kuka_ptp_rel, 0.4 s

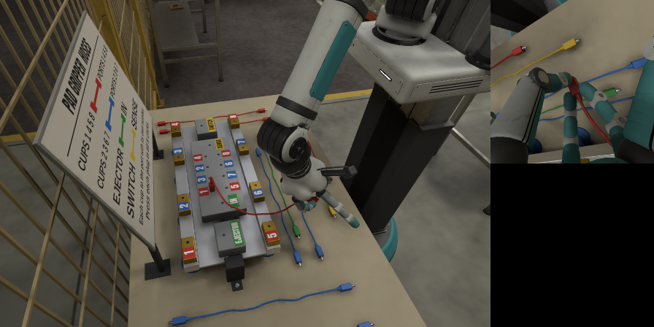R joints -37 51 91 13 62 19, 412 335 94, -44 -8 -90, 88 15 -45, 15, tips 0 -14 147, 112 -37 129, 12 11 147, -12 12 147, -113 -37 129. Torso joints 806. Base. Camera 678 719 668, -16 -67 -73, -97 23 1

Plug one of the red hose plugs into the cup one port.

PTP_REL {A1 -1.35, A2 -10.05, A3 3.56, A4 -7.77, A5 -5.82, A6 13.08}
GRIP(0.7)
SET_middle({middle_x -2.2, middle_y 0.6, middle_z -0.6})
SET_ring({ring_x 3.1, ring_y -0.6, ring_z -0.5})
